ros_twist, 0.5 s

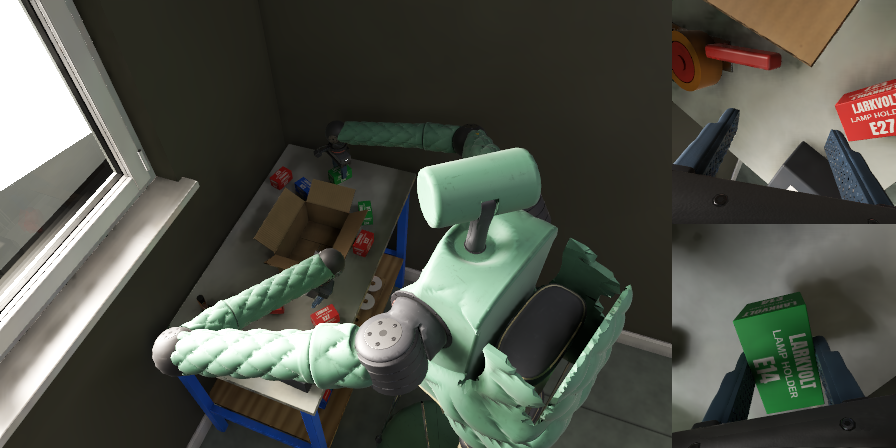R 881 -443 85, 0 0 -100, 96 -26 0, 49. L 548 103 145, 34 37 -87, -76 -43 -48, 76. Base. Camera -194 612 1597, 46 -43 -77, -74 -67 -7

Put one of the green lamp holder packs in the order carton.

right_twist: {linear: {x: -0.018, y: 0.038, z: 0.090}, angular: {x: 0.00, y: 0.01, z: -0.21}}
right_gripper: {position: 0.045}
left_twist: {linear: {x: -0.028, y: -0.032, z: 0.059}, angular: {x: 0.01, y: 0.21, z: -0.26}}
left_gripper: {position: 0.076}
cmd_vel: {linear: {x: 0.000, y: 0.000}, angular: {z: 0.000}}
